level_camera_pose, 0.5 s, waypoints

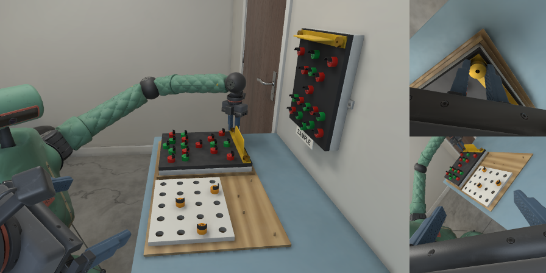R -155 250 305, 34 40 85, 78 37 -49, 110. L 133 486 1162, 1 100 0, 72 0 -69, 25. Base. Camera 561, 0 41 91, 100 -1 0
R461563326534540585578537451110 L533621540501600500572500431025 B500500500

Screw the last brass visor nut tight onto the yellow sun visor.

L533622540500600500530500404021
